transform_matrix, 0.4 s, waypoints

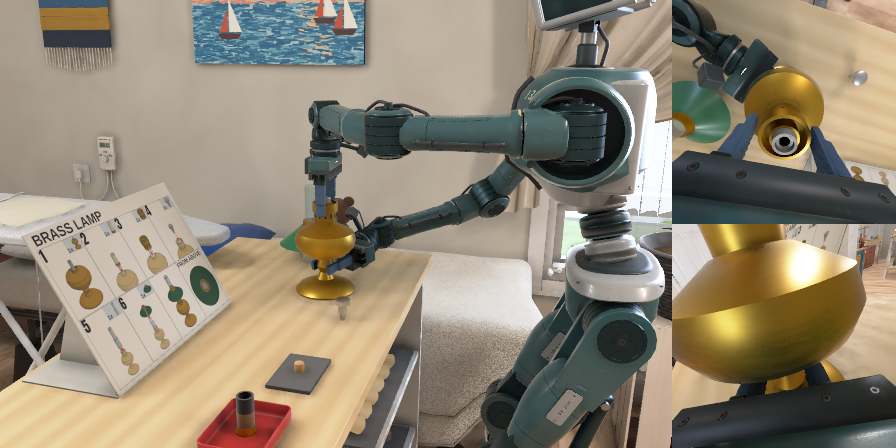R 556 9 58, 45 87 -17, 89 -46 0, 38. L 552 2 197, 1 0 -100, -2 100 0, 67. Base. Camera 117 1373 566, 28 -92 -27, -96 -29 0
right matrix: 0.078 0.888 0.453 0.556 0.155 -0.460 0.874 0.009 0.985 0.002 -0.173 0.058; gripper: 0.038
left matrix: -1.000 -0.025 0.007 0.552 -0.025 1.000 0.003 0.002 -0.007 0.003 -1.000 0.197; gripper: 0.067
base: 0.000 0.000 0.000

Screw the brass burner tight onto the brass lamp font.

right matrix: 0.079 0.886 0.457 0.555 0.151 -0.463 0.873 0.009 0.985 0.000 -0.170 0.058; gripper: 0.028
left matrix: -0.596 -0.803 0.007 0.552 -0.803 0.596 0.003 0.003 -0.007 -0.004 -1.000 0.198
